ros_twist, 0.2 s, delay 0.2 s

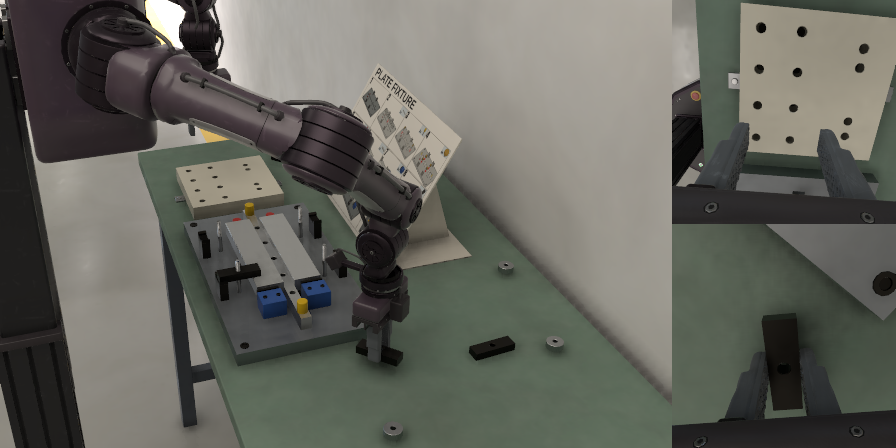R 435 -260 31, 0 -1 -100, 75 66 0, 24. L 302 411 167, 0 0 -100, 100 0 0, 53. Base. Camera -27 -1352 963, 29 81 -50, 94 -33 0

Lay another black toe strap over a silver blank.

right_twist: {linear: {x: -0.022, y: 0.190, z: 0.078}, angular: {x: 0.00, y: -0.01, z: 0.71}}
right_gripper: {position: 0.000}
left_twist: {linear: {x: -0.002, y: 0.001, z: 0.000}, angular: {x: 0.00, y: 0.00, z: 0.00}}
left_gripper: {position: 0.053}
cmd_vel: {linear: {x: 0.000, y: 0.000}, angular: {z: 0.00}}
